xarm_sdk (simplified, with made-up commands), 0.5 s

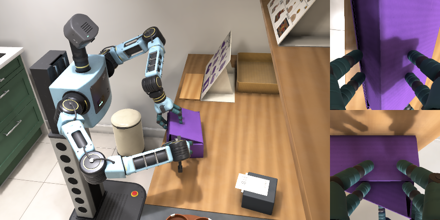R 498 -150 940, -14 76 -64, -98 -18 0, 30, tips 18 -23 131, 19 24 131, -19 34 131, -19 -30 132. L 447 -18 977, 36 6 -93, 92 15 36, 59, tips 18 38 131, 19 -38 131, -19 -37 131, -19 38 131. Base. Camera 673 -1121 1838, -19 80 -58, 98 19 -6
right.set_servo_cartesian([497.9, -150.4, 939.9, -179.7, 50.4, -79.5])
right.set_gripper_position(228)
right.move_thumb(18.4, -22.6, 131.2)
right.move_index(18.6, 23.6, 131.0)
right.move_middle(-18.6, 34.0, 131.5)
right.move_ring(-18.6, -30.3, 131.7)
left.set_servo_cartesian([447.3, -18.2, 977.1, 158.7, -0.1, 99.1])
left.set_gripper_position(452)
left.move_thumb(18.4, 37.9, 131.1)
left.move_index(18.6, -37.7, 131.0)
left.move_middle(-18.6, -37.5, 131.0)
left.move_ring(-18.6, 38.4, 131.1)
base.move(0.0, 0.0, 0.0)

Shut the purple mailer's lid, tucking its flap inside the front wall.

right.set_servo_cartesian([532.5, -191.9, 989.3, -167.8, 38.8, -78.0])
right.set_gripper_position(0)
right.move_thumb(18.4, -21.0, 131.4)
right.move_index(18.6, 20.5, 130.9)
right.move_middle(-18.6, 22.0, 131.1)
right.move_ring(-18.6, -20.9, 130.6)
left.set_servo_cartesian([438.3, -20.8, 961.5, 179.7, -0.1, 99.3])
left.set_gripper_position(458)
left.move_thumb(18.4, 38.1, 131.1)
left.move_index(18.6, -37.9, 131.0)
left.move_middle(-18.6, -37.6, 131.0)
left.move_ring(-18.6, 39.1, 131.6)
base.move(0.1, 0.0, 0.0)
